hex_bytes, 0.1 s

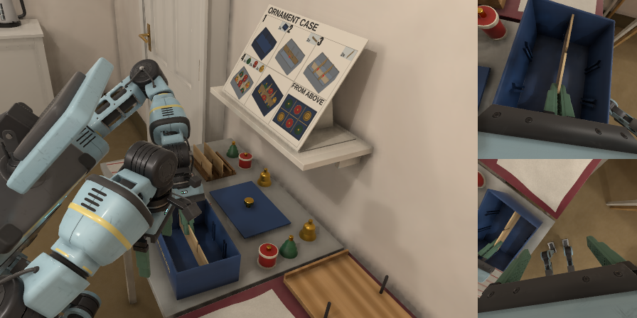R -131 582 579, 0 100 0, -20 0 -98, 110. L -90 734 812, 23 83 -50, -91 0 -42, 4. Base. Camera 1587, 3 52 85, 100 -7 0

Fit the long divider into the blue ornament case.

8008008008008008000007DD7F98327FD80D800FFF800800800
